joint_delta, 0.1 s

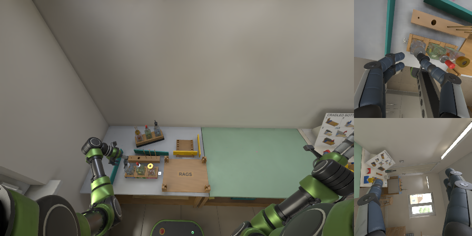R joints 52 -1 141 0 -88 0, 387 -627 590, 61 -79 4, -3 3 100, 126, tips 0 -75 146, 12 74 147, -12 74 147. L joints 32 10 85 41 -109 75, 468 376 203, 2 -4 -100, 15 -99 4, 33, tips 0 25 145, 12 -25 147, -12 -25 147. Torso joints 807. Base. Camera 102 -5 1052, 67 2 -74, 3 -100 0

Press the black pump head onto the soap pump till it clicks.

R494504501495494503500i500500500m500500500 L490494502473515505505t500506505i500500500m500500500 T498 B500500500
